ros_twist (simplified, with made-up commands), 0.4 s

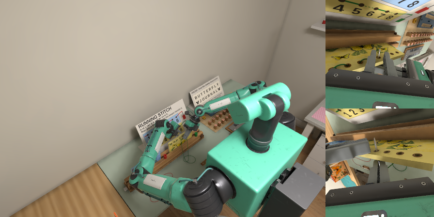R 561 -142 140, -1 62 -79, 1 -79 -62, 3. L 609 -123 155, -1 -61 -79, 0 -79 61, 18. Base. Camera -138 555 1279, 60 -45 -66, -63 -77 -5

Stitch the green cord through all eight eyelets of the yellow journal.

right_twist: {linear: {x: 0.021, y: 0.000, z: 0.002}, angular: {x: 0.00, y: 0.00, z: 0.00}}
right_gripper: {position: 0.000}
left_twist: {linear: {x: -0.001, y: -0.023, z: -0.030}, angular: {x: 0.00, y: 0.00, z: 0.00}}
left_gripper: {position: 0.018}
cmd_vel: {linear: {x: 0.000, y: 0.000}, angular: {z: 0.000}}
